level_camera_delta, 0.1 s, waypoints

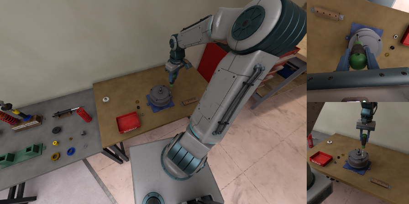R 120 518 531, 1 100 -3, -77 -1 -64, 31. Base. Head -12 55. Camera 796, 0 82 57, 100 0 0

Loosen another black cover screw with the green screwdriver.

R500500500499588500490 B500500500 E500500
